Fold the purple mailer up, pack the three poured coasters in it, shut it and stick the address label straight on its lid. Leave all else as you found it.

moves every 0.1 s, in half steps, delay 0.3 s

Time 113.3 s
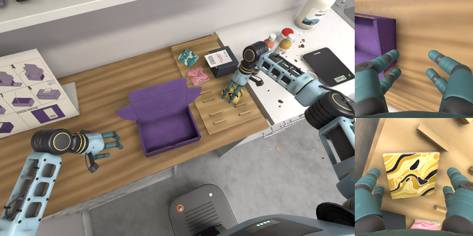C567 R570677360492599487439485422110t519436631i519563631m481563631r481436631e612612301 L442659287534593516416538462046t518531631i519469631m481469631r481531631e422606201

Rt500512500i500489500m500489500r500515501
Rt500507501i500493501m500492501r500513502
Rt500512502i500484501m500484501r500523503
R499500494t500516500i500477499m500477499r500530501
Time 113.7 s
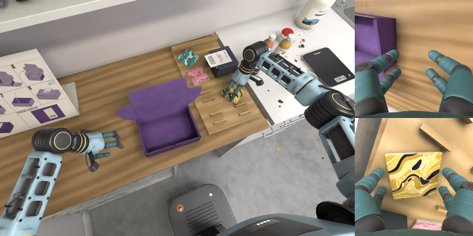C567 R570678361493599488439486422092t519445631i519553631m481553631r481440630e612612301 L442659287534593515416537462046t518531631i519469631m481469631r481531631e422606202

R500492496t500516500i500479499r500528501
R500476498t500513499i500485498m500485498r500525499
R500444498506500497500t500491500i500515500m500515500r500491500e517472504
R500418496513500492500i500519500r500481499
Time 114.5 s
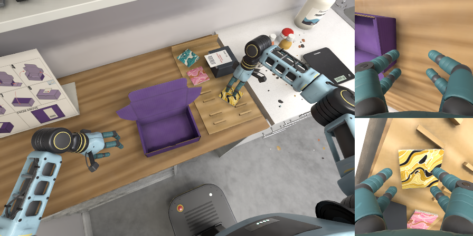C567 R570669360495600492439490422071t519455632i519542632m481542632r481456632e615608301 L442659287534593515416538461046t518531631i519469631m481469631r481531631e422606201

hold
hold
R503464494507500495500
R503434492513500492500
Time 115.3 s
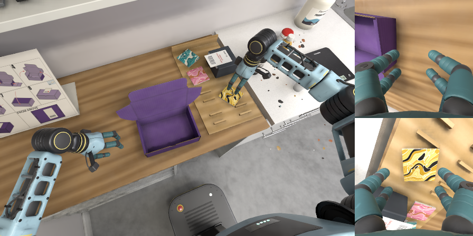C567 R570660360498600498438498421078t519453631i519547631m481547631r481452631e619605301 L442659287534593516416538462046t518531631i519469631m481469631r481531631e422606201

R502500498
hold
hold
Rt500488500i500513500m500513500r500488500
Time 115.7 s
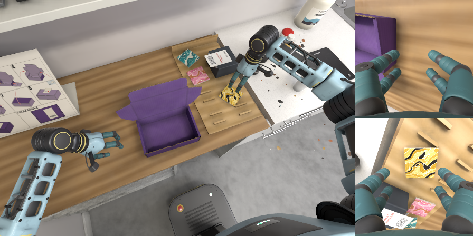C567 R570657360500600500438500421078t519453631i519547631m481547631r481452631e621603301 L442659287534593515416538461046t518531631i519469631m481469631r481531631e422606201

Rt500486500i500516500m500516500r500485500
Rt500486500r500486500
hold
hold
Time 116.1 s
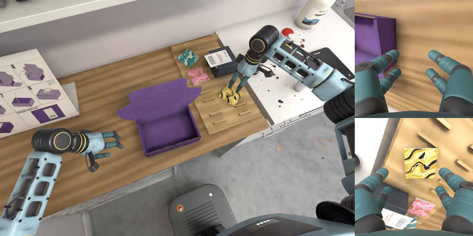C567 R571657360500600500438500421089t519447632i519552631m481552632r481448631e621603301 L442659287534593516416537462046t518531631i519469631m481469631r481531631e422606201

hold
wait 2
R495532491
R488566483
R483592478
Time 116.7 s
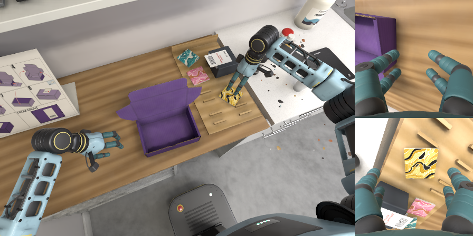C567 R571657360500600500438500421111t519437632i519563631m481563631r481437631e621603301 L442659287534593516416537462046t518531631i519469631m481469631r481531631e422606201

R483594478
R490584483
R495568489
R499548494
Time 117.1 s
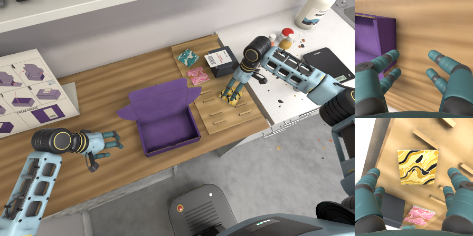C567 R569668357500600500438500421111t519437632i519563631m481563631r481437631e620607300 L442659287534593516416537461046t518531631i519469631m481469631r481531631e422606201

R502532498
R502518498
hold
R502504498500502500500
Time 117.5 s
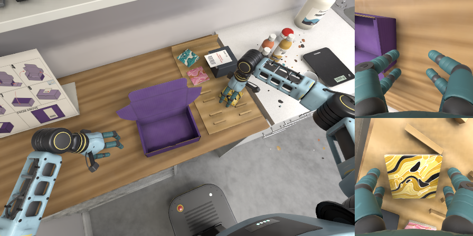C567 R567679356500600500438500421110t519437632i519563631m481563631r481437631e619612300 L442659287534593516416537462046t518531631i519469631m481469631r481531631e422606201

Rt500505500i500494500m500494500r500506500
Rt500511500i500488500m500488500r500512500
Rt500511500i500487500r500512500
R502504498t500512500i500487500m500487500r500513500
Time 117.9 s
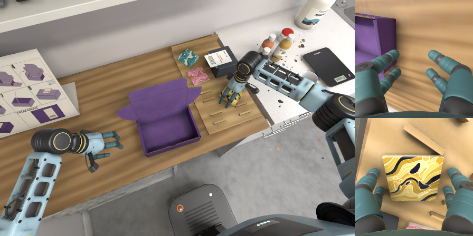C567 R567680356500600500438500421111t519436631i519563631m481563631r481436631e618613299 L442659287534593516416538462046t518531631i519469631m481469631r481531631e422606201

Rt500503501i500495501m500495501r500505501
Rt500509502i500488502m500486502r500513502
Rt500514502i500480502m500478502r500520502
Rt500516501i500478501m500476501r500523501
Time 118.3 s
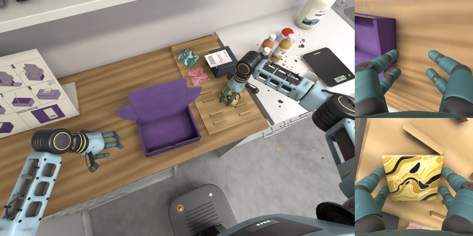C567 R567680356500600500438500422090t519446631i519552631m481555630r481447631e618613299 L442659287534593516416538462046t518531631i519469631m481469631r481531631e422606202

R504504500i500478500
R504494500r500522500
R504478500500500500500t500512501i500478500
R504442498e511474505
R502406496e513460507
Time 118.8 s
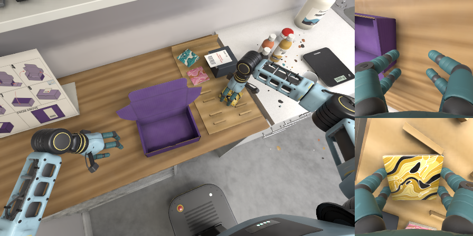C567 R567679356500600500438500422085t519449632i519550632m481551631r481450632e618613299 L442659287534593516416538462046t518531631i519469631m481469631r481531631e422606202

R502384496
R502384496
R500418498
R502456498
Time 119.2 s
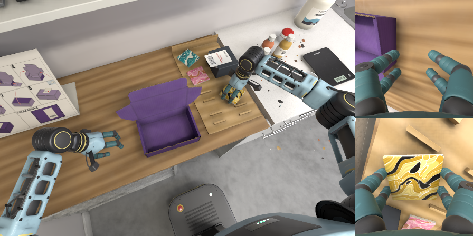C567 R568672356500600500438500422085t519449632i519550632m481551631r481450632e620609300 L442659287534593515416537461046t518531631i519469631m481469631r481531631e422606201

hold
R502494498
hold
hold
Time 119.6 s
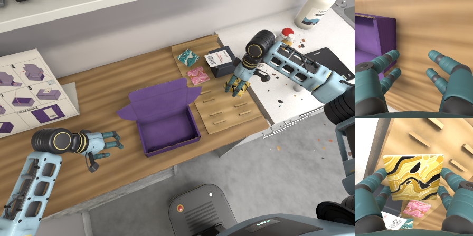C567 R567657356500600501438500422085t519449632i519550632m481551631r481450632e621604301 L442659287534593516416538462046t518531631i519469631m481469631r481531631e422605201

hold
R477498462500526500500
R455498427500552500500
R438498399500572500500
R431498391500576500500
